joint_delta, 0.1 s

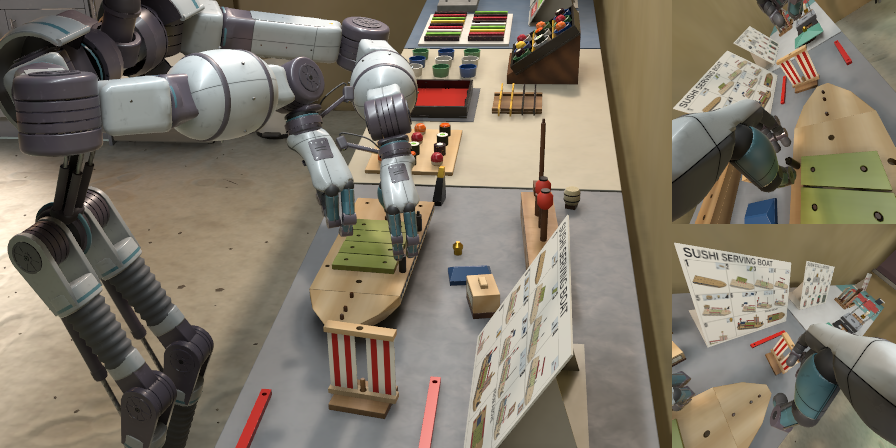R joints 133 53 -112 125 -111 93 -57, 633 -236 255, -2 11 -99, 62 -78 -10, 34, tips 23 21 138, 23 95 140, 8 54 93. L joints 98 36 -86 106 66 -52 13, 691 -45 123, 5 2 -100, -50 86 -1, 37, tips 22 -29 153, 34 -86 155, 9 -87 155. Torso joints 482. Base. Camera 1179 -1624 1000, -33 83 -45, 94 34 -6

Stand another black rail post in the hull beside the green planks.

R500500500499500500500501t500500500i500499501m500500500 L521496519488508471528501t500500500i500501500m500500500
